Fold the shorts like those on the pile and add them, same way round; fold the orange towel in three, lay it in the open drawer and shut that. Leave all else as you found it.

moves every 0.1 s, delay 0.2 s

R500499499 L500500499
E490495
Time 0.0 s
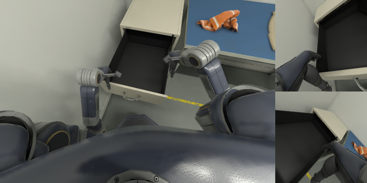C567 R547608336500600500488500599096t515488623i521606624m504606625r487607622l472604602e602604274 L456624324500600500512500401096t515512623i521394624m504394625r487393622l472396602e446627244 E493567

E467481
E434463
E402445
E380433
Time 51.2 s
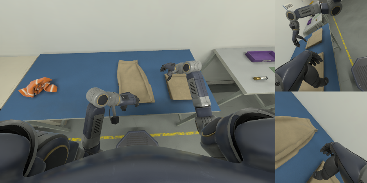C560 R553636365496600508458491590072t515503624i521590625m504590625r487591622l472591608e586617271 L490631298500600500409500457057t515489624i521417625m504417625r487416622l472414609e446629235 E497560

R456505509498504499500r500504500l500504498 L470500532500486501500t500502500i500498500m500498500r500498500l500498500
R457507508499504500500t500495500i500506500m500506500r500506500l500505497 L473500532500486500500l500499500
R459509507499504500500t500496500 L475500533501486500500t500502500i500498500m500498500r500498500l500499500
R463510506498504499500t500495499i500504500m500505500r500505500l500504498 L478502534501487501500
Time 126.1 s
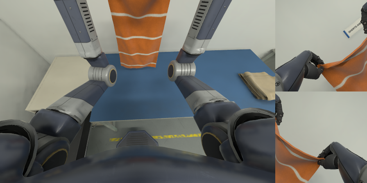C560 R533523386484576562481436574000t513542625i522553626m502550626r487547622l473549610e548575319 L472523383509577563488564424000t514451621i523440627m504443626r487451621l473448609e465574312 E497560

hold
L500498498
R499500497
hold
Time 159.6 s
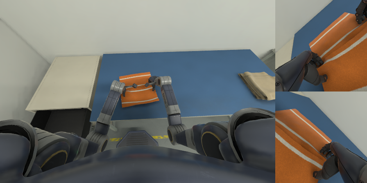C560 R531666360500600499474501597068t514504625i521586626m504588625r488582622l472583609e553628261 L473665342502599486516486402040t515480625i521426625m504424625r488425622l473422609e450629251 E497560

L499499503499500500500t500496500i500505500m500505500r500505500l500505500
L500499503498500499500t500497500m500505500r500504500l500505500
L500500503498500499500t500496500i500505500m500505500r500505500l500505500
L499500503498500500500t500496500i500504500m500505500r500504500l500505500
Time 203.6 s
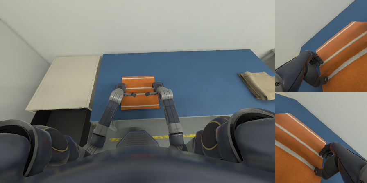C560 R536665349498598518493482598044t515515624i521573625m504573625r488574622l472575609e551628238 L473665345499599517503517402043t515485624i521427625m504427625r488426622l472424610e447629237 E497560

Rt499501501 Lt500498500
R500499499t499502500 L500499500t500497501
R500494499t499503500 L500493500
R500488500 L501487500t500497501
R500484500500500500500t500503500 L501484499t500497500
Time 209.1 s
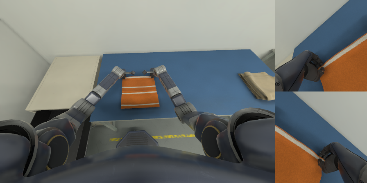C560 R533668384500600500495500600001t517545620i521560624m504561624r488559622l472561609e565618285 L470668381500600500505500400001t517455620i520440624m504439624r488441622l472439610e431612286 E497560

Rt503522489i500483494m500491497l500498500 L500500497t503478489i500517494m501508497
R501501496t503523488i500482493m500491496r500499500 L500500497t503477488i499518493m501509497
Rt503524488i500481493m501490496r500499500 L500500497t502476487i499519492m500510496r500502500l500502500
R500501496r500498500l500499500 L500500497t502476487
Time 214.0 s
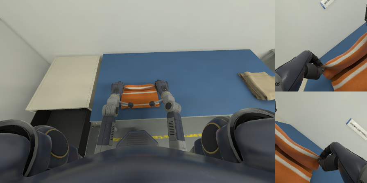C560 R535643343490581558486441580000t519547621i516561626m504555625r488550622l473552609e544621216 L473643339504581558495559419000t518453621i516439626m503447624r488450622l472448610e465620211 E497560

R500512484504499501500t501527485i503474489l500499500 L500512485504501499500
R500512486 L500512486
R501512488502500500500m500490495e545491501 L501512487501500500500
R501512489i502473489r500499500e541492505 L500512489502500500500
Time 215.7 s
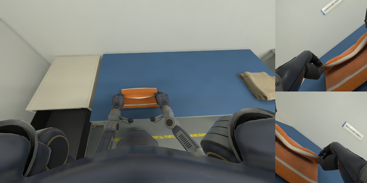C560 R536656330487574566486433573000t522547621i521562627m504548623r488548622l472551609e582613211 L473656326505575566493566426000t518453621i516439626m503447624r488450622l472448610e458614199 E497560

R500506496 L500507496
R500506496 L500506496
R500505497t498526485i499473489m501497498r500501500 L500505497t501475486i503523491m501507497
Rt496515493i499480493m501501500r500504500l500503500 Lt499486493i503520493m501503498r500497500l500498500
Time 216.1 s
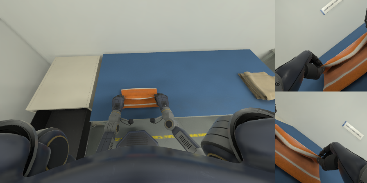C560 R536659328487574566486433573000t522547621i521562627m504548623r488548622l472551609e584612212 L473659324505575566493567426000t518453621i516439626m503447624r488450622l472448610e457614199 E497560

Rt495498501i501490497m500506502r500507500l500506500 Lt498502500i504510497m500498500r500494500l500495500
Rt495489503i502495499m500509503r500508500l500509500 Lt497510503i505505499m500495501r500493500l499493500
Rt493488503i501494498m500509503r500506500l500506500 Lt495511503m500495501l500495500
Rt492489502i500495498m500508502l500504500 Lt495510503i503504499l500497500
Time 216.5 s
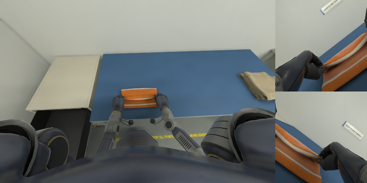C560 R536660328487574566486433573000t521547622i520562627m504549623r488552621l472553609e584612213 L473660324505575566493566426000t519454622i517439626m504447624r488447622l473446610e457614198 E497560

Rm500503501 Lt497506501
Rt500499500i500501500m500500499 Lt500501500i501500500
Rt501499499i500504500m500501499r500503500l500503500 L500500499t501501499i500496500m500498500r500497500l500497500
R499500499
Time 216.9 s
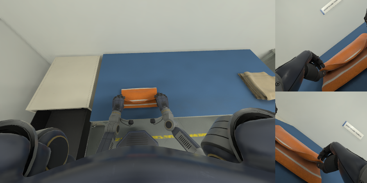C560 R537660328487574566486433573010t513533625i521556625m504559626r488558621l472560609e584612213 L473660324505575566493566426009t514467625i522444625m504442625r488442622l472440610e457614198 E497560

Rt501499500
hold
Rt501497500i500504500m500503500r500504500l500503500 Lt500503500i500497500m500497500r500496500l500496500
hold
Rr500503500l500503500
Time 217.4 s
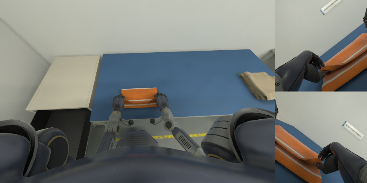C560 R536660328487574566486433573013t515533624i521560625m504560625r488561621l472563609e584612213 L474660324505575566493566426012t515467624i521440625m504440625r488439622l472438610e457614198 E497560

hold
Rt500497500i500503500m500504500r500503500l500504500 Lt500503500i500496500m500496500r500497500l500497500
hold
hold
hold
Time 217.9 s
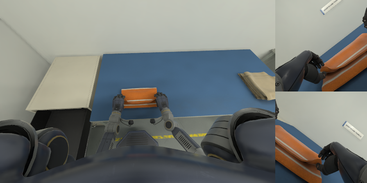C560 R536660328487574566486433573019t515530624i521564625m504564625r488565621l472567609e584612213 L474660324505575566493566426018t515470624i521436625m504437625r488435622l472433610e457614198 E497560

Rt500496500i500503500m500503500r500503500l500503500 Lt500503500i500497500m500497500r500497500l500497500
hold
hold
hold
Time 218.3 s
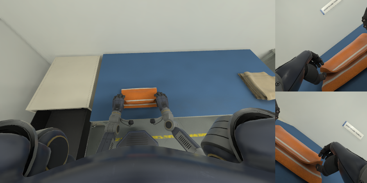C560 R536660328487574566486433573025t515527624i521567625m504567625r488567622l472570609e584612213 L474660324505575566493566426025t515473624i522433625m504433625r488433622l472431610e457614198 E497560

hold
hold
R500500497499500499500i500501500r500501500 L500500497499500500500t500501500r500499500l500499500
R500500494497500499500t500499500m500501500l500501500 L500500494498500500500t500502500i499499500m500499500l500498500
R500500491496500499500r500501500 L500499491496500500500
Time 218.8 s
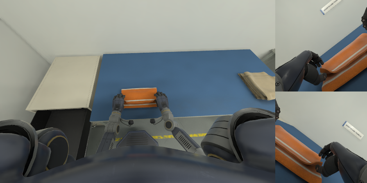C560 R536660327487574566486433573030t515524624i521569625m504569625r488570622l472572609e584612212 L474660324505575566493566425029t515475624i522431625m504431625r488430622l472429610e457614198 E497560

R500499490495500499500t500498500i500502500m500502500r500502500l500502500 L500500489495500500500t500502500i500498500m500498500r500498500
R501499488495500499500 L500500488495500500500
R500499487495500499500r500501500 L500500487495500501500
R500499486495500499500 L500499487494500501500
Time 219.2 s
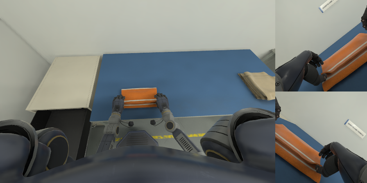C560 R537660324489578561485438577032t515523624i521570625m504570625r488571622l472573609e581611208 L474660320505578562493562422032t515477624i521430625m504430625r488429622l472427610e458612196 E497560

R500498486494500499500 L501498486494500500500
R500497486495499499500 L501497486495500500500
R500497487496500500500 L500497486496500500500
R500498488496500500500 L500498488496500501500
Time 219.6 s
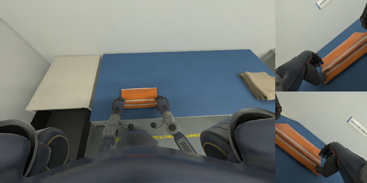C560 R537660317490584554484445582035t515522624i521572625m504572625r488572622l472574609e573608200 L474659313505584555493555417033t514477624i521429625m504429625r488428622l472427610e460608192 E497560

R500498490496500499500 L500498490496500501500
R500498494 L500498495
hold
L500500500
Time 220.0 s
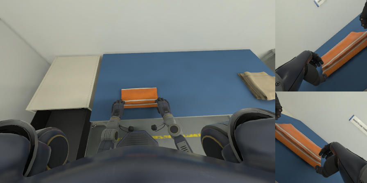C560 R537659313491586550484449585035t515522624i521572625m504572625r488572622l472574609e563605194 L474659309504586550492550414033t514477624i521429625m504429625r488428622l472427610e462604188 E497560

hold
hold
hold
hold
hold
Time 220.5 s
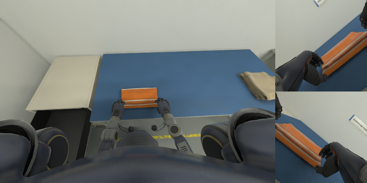C560 R537659312491587549483450585035t515522624i521572625m504572625r488572622l472574609e562604193 L474659308504587550492550414033t514477624i521429625m503429625r488428622l472427610e462603188 E497560

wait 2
R498493505498500500500e476503500 L500493505498500500500
R498486510496501500500e450506503 L500486510496500500500
R499484514495501499500e440508510 L499484514495499500500
R499485514495501499500e448508516 L499485514495499500500
R501490510 L499490509497499500500e505507509
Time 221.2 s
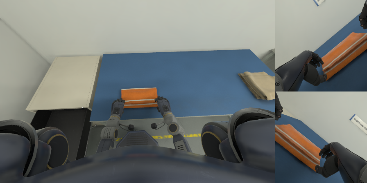C560 R537656314491588547484452586035t515522624i521572625m504572625r488572622l472574609e551605194 L474656311504588547492547412034t514478624i521429625m504429625r488428622l472427610e464604189 E497560

R501497503499500500500 L500497503e495505503
Le491503501
R500499499500500500500e507500499
Re514502498
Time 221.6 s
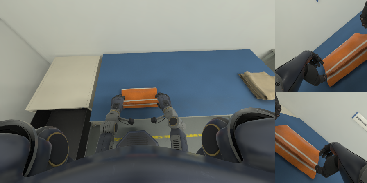C560 R537652318493590543484457589035t515522624i521572625m504572625r488572622l472574609e538608197 L474651314503590543494543410034t514478624i521429625m504429625r488428622l472427610e467607192 E497560

Re518502498
Rr500501500l500501500e518502499 Lt501501500m500499500l500499500
R499499505498501500500 L500498505497500501500
R498497513494501499500t500498500i500501500m500501500l500502500e482513519 L500496513494499501500i500499500r500499500l500498500
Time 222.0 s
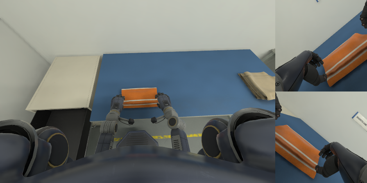C560 R537652318492590542484457589035t515522624i521572625m504572625r488572622l472574609e543608197 L474652314503590543494543410034t514478624i521429625m504429625r488428622l472427610e465607192 E497560

R498495519491502499500r500501500 L499495520491498500500t500501500m501499500e506520527
R498495521490502499500m500502500 L499496522490498500500t500501500i500498500e500524533
R499496521490502498500t500498500i500502500m500502500r500502500l500501500e498523536 L499496522490498500500t500502500m500498500r500498500l500498500
R499497521489502498500e510524539 L500496522489498500500m500499500
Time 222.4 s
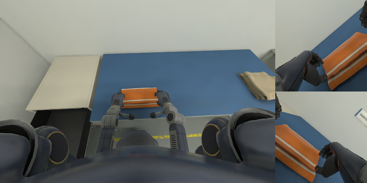C560 R536651322494593537485462591036t515522624i521572625m504572625r488573622l472575609e538613204 L474651318502593537494537407035t515478624i521428625m503428625r488427622l472425610e467612200 E497560

R498497521489502499500i500502500m500502500r500502500l500502500e516523543 L501497522489498500500t500502500i500498500m500498500l501498500
R498498522490502499500t500499500e522520546 L501498523489498500500i500499500m500499500
R497499523490502499500e528517548 L500499523490498500500t500502500i500499500m500499500r500499499
R497500523490502499500 L499500523490498500500
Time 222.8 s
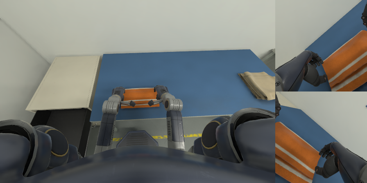C560 R536649331497598520488480597040t515519624i521574625m504574625r487575622l472576609e540623221 L474649328501598520498520402039t515480624i521426625m504426625r487425622l472423610e463623218 E497560

R498503522490502499500 L498503522490498500500r500499500
R498505522490502499500 L498506521490498500500
R499507521491502499500 L499507521491498500500
R499508519492502499500 L500507520492498500500
